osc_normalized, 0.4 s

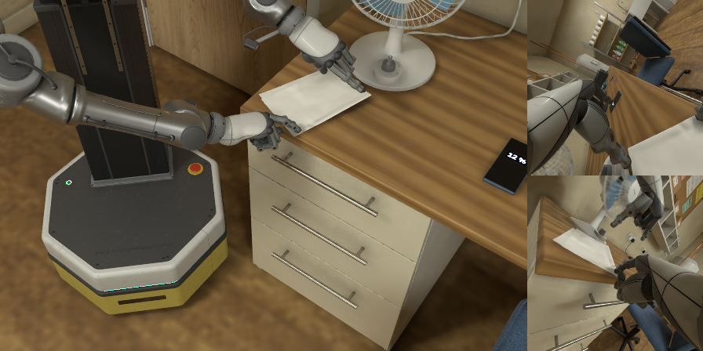R 286 382 730, -1 44 -90, -6 89 44, 0, tips 27 85 102, 31 119 130, 5 44 70, -11 41 64. L 236 536 864, 0 51 -86, -82 -49 -30, 73, tips 9 10 133, 16 -112 134, 7 -47 80, -11 -44 71. Camera 1208 252 1764, -63 8 -77, 13 99 -1

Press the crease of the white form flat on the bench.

[0.001, -0.006, 0.192, 0.000, 0.000, 0.000, 1.00, 0.000, 0.000, 0.000, -0.001, 0.011, -0.002, 0.000, 0.000, 0.000, 0.000, 0.000, 0.000, 0.000, 0.000, 0.000, 0.000, 0.000, 0.000, -0.41, 0.000, 0.000, 0.000, 0.000, 0.000, 0.000, 0.000, 0.000, 0.000, 0.000, 0.000, 0.000]
